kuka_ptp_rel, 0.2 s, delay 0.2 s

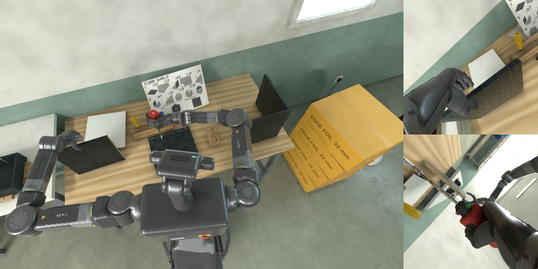R joints 93 10 -120 74 -129 -38 128, 526 184 1090, 61 79 4, -79 61 -8, 0, tips 18 38 119, 21 50 121, 5 43 119, -12 47 120, -28 62 109. L joints 75 96 -73 101 80 -56 19, 410 552 1061, 1 0 -100, -98 -19 0, 38, tips 15 -22 124, 21 -74 125, 4 -76 125, -12 -76 122, -27 -77 109. Torso joints 359. Base. Camera -179 -52 2033, 51 -4 -86, -10 -100 -2

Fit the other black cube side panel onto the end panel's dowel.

L: PTP_REL {A1 -0.88, A2 -0.14, A3 -0.75, A4 -0.01, A5 -0.65, A6 1.56, A7 0.61}
L: GRIP(41.7)
